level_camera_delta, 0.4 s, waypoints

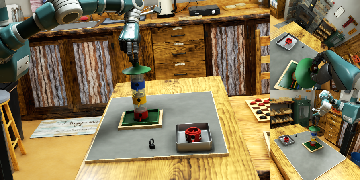R -35 371 1605, 0 100 0, -21 0 -98, 26, tips 12 26 124, 24 68 124, 5 67 125, -10 40 58, -22 41 53. Base. Camera 644, -3 30 95, 99 10 0

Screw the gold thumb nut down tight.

R499500499500404500505t500497500i500502500m500501500r500501499l500500500 B500500500
